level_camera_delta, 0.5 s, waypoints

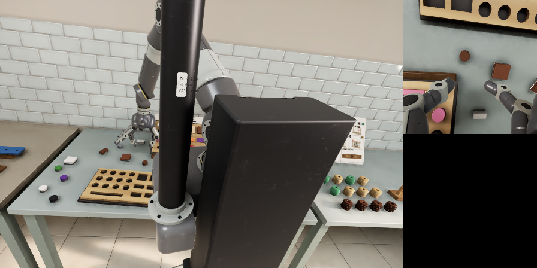R -235 581 903, -3 100 -1, -100 -3 -7, 54, tips 0 -40 176, 30 123 158, 0 37 178, -30 123 158. Base. Camera 689, 5 48 88, 99 -11 0

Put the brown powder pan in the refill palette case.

R411558499500508502500t500500500i500502498m500500500r500502498 B500500500
